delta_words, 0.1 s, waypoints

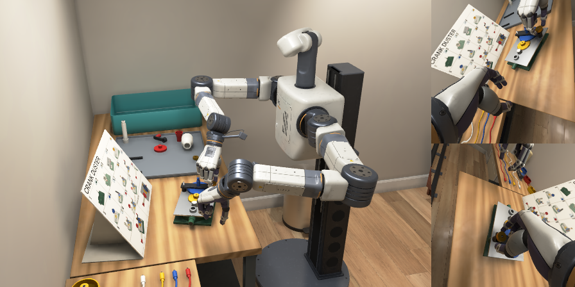R -30 844 1335, 0 100 1, -37 0 -93, 18, tips 15 24 125, 16 69 126, 6 44 73, -10 42 63, -22 40 57. L -20 794 1059, 0 100 0, 78 0 -63, 40, tips 15 -20 124, 23 -75 125, 6 -75 125, -10 -41 65, -22 -39 59. Base. Camera 926, -1 45 89, 100 2 0

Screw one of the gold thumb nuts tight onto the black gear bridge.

R left 2 up 1 near 1 ccw 29 close 1t500500500i500500500m500500501r500500501l500500500 L right 0 tipaway 0 open 1t500500500i500500500m500500500r500500500l500500499 B500500500
